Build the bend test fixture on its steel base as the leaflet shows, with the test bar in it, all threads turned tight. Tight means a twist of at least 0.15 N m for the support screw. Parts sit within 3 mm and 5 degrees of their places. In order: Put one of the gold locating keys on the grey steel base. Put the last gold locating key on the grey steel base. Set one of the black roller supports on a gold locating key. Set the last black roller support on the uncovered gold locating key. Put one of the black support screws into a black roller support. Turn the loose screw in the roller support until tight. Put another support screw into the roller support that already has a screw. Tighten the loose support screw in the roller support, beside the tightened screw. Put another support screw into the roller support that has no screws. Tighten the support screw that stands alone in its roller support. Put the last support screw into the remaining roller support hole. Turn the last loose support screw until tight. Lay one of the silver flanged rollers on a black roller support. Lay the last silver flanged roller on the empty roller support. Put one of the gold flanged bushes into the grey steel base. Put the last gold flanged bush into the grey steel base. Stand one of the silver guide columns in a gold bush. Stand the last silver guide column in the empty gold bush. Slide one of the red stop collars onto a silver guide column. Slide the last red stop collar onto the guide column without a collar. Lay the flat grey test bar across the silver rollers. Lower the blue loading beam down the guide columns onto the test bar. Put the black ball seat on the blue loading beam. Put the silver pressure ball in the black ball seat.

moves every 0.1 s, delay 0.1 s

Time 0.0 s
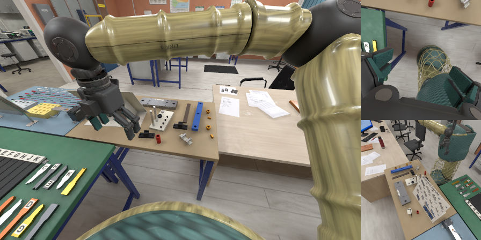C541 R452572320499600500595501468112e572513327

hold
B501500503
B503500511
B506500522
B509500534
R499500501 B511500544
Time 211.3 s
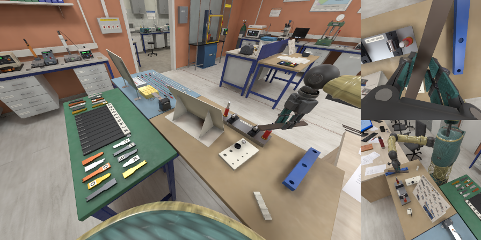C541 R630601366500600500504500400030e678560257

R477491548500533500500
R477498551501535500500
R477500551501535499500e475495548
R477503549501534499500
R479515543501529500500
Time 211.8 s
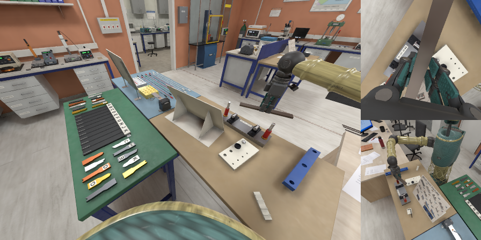C541 R618600393500600499441499419030e664555284

R484527533501522500500
R491540520501514500500
R496548510501508500500
R498543505501504500500
R499531502
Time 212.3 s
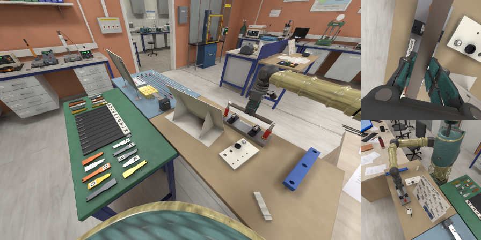C541 R613621404500600500422500437030e659562293

R499514500e501510501
R499503499500500500500
R500498499
hold
hold
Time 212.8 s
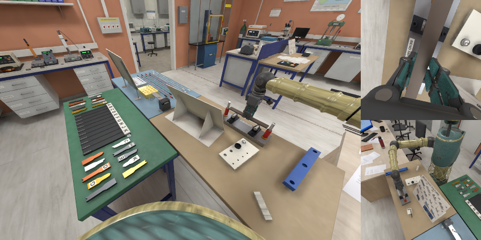C541 R613625404499600500422500437030e660565294

hold
R499507500
R499514500
R499511500
hold
hold
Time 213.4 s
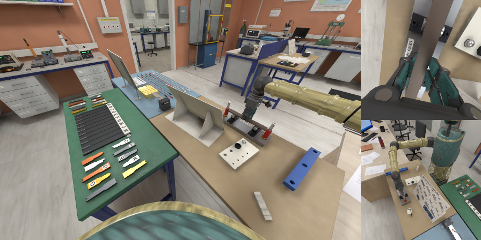C541 R613630404499600500422500437030e660566294

hold
hold
hold
R499498499
R499499499
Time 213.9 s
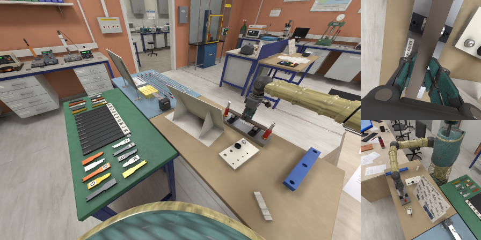C541 R613630404499600500422500437030e660566294

R499500500
R500500500
hold
R499499499
hold
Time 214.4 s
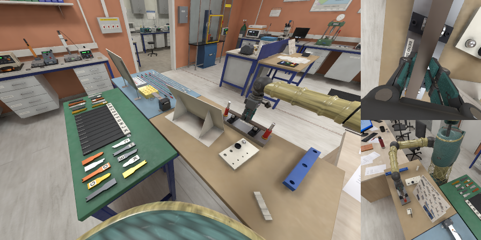C541 R613631404499600500422500437030e660567294

R499500500
hold
R499497499
hold
R500497500
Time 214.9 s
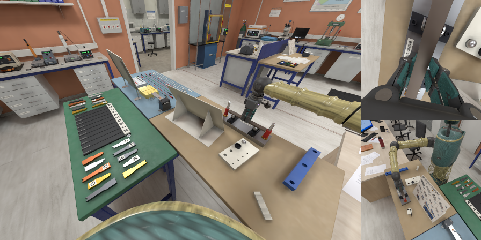C541 R612632404499600500422500437030e660567294

hold
hold
hold
R499499499500500499514
hold
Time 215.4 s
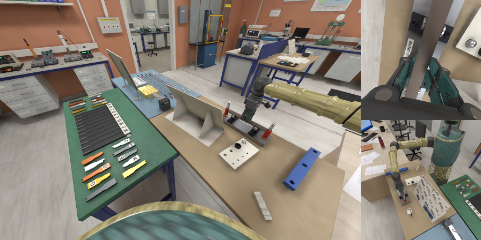C541 R613632404500600500422500437031e660567294

R499500500
hold
hold
hold
hold
R498490501500501500510
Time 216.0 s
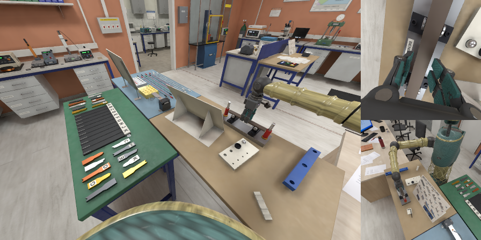C541 R613632404500600500422500437044e660567294

R496481504
R489482513
R483491520
R482497522
R485499518
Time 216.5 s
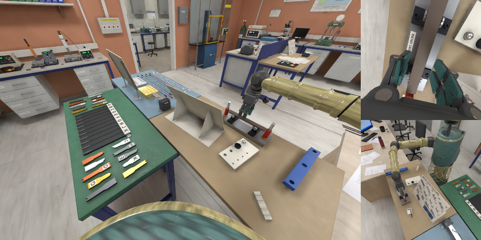C541 R608625411500600500422500438054e654564301

R491499510
hold
hold
hold
R506496489500494500514
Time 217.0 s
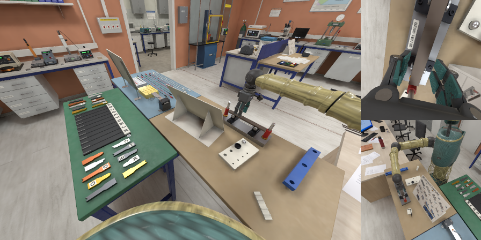C541 R604625415500600500422500438054e651563304

R514490477500488500500
R522484465501484500500
R526482458500480500500e530497459
R528482455499478500500e530500456
R528482456499478501500
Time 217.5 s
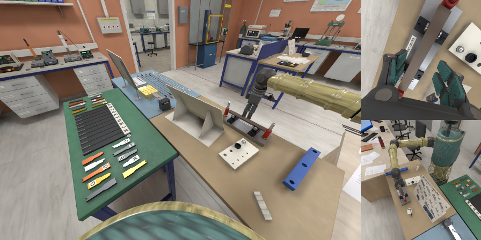C541 R615618398501600501442501418068e665562286

R529483455499478501500
R529485454499477500500
R529491453499477500500
R529497453499477500500
R530502452499476500500
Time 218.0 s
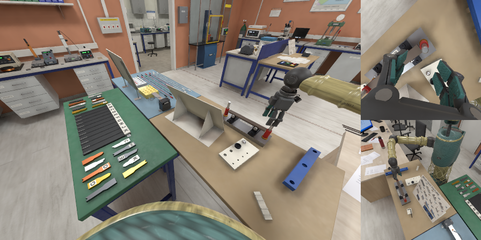C541 R630611373500600501481501402068e678562259

R530507453499477500500e516513451
R528517456499478500500e514518452
R526526459499479500500
R524530460499480500500
R524530460499481500500
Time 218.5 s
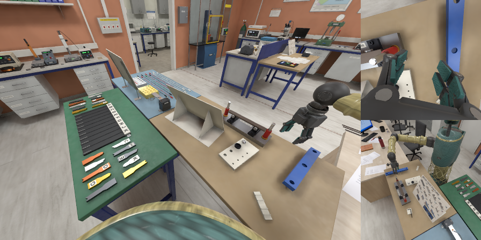C541 R646620349500600501524501403068e684570232

R524530461499481500500
R523528464500482500500
R518523470500485500500
R512517478499490500500
R506508489499495499500
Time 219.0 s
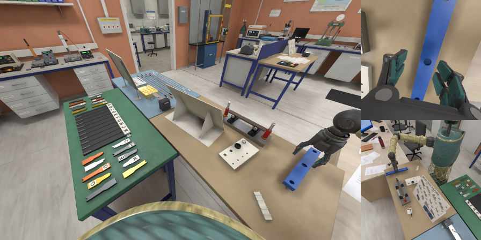C541 R658635330499600501553501415068e685577212

hold
R499499500500500500500
hold
R499502500500500500492
R499512501
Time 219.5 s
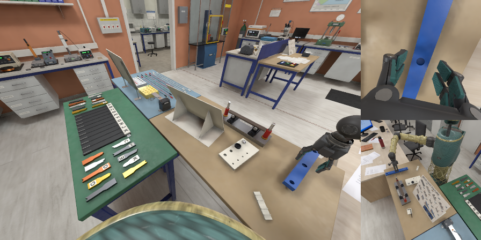C541 R659637328500600500556500417068e686577211

R499523501
R499527500
R499525499
R499515499
R499504500
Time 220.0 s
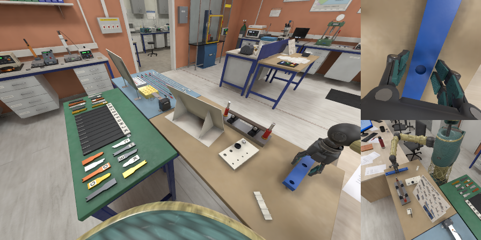C541 R659649328500600500556500417060e686579212

hold
hold
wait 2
R499499500500500500460
R499499500500500500460
R500500500500500500460
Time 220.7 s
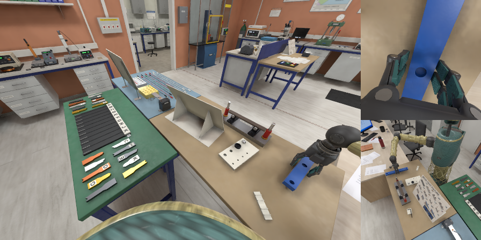C541 R659649328500600500556500417054e686579212

R500500500500500500460
R500500500500500500490
R500500500500500500490
R500500500500500500490
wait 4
R497487504500502500500
R493474510500505500500e500496510
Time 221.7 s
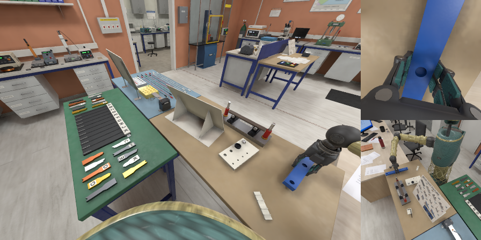C541 R659649328500600500555500417043e686578212

R487465520500510500500e500493521
R482461527500515499500e500491529
R479460532500516499500
R478464532500516499500
R479467531501516499500
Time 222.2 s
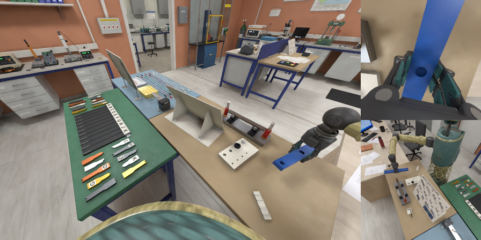C541 R650632341500600500533500405043e684573229

R480466531501516500500
R482466530500516500500
R482467530500516500500
R480468532501517500500
R478469533501517499500e489489538
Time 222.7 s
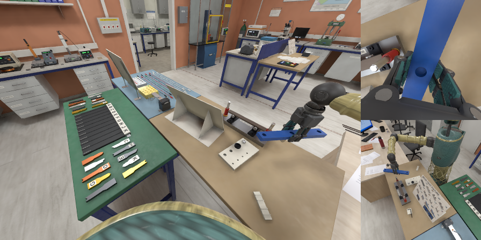C541 R642617356500600500503500400043e682566244

R477476534500518499500e487489540
R476484537500520500500
R475489539500521500500
R474494539501521500500
R474498539501521499500
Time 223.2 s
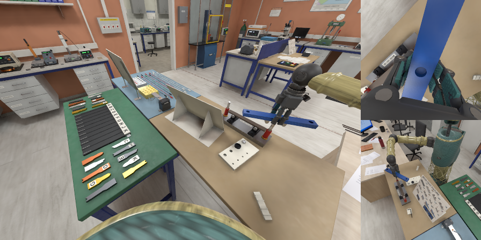C541 R628607378500600499461499408043e672559270

R475502539501521499500
R476506539501520500500
R477509537501519500500e479505536
R480509530501516500500e482505529
R485508523501512500500
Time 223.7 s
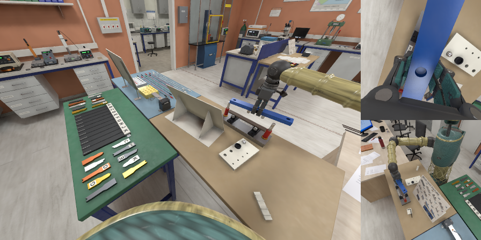C541 R615611400500600499428499431043e661559291

R492503511501506500500
hold
R500496499
R500496499500500500500
hold
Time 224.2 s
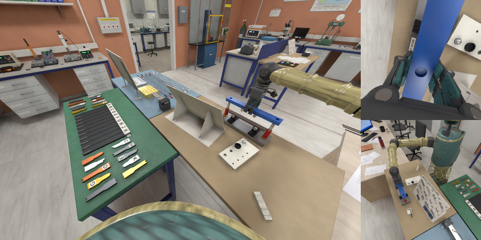C541 R613614404500600500422500437043e659559294

R499498500
R499500499
R499502499
R499502499
R499501500
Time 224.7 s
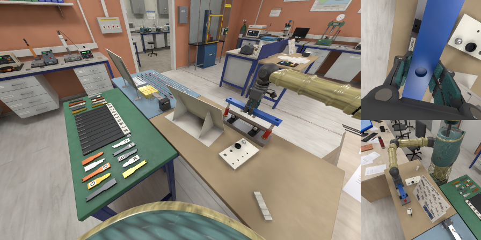C541 R613616404500600500422500437043e659560294

R499500499
R499501499
R499501499
R499501500
R499501500
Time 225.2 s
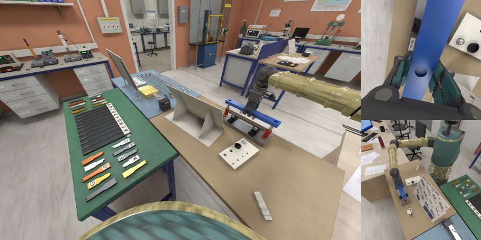C541 R612619404500600500422500437043e659561294

R499501499
R499501499
R499502499
R499502499
R499501499
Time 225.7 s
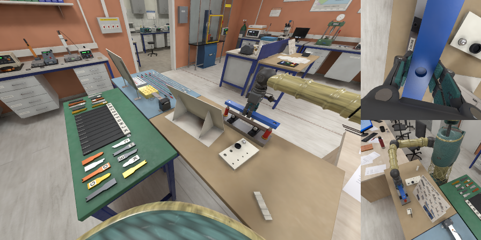C541 R612621404500600500422500437043e659562294

R499501499
R499502499
R499502500
R500501500
R499500499
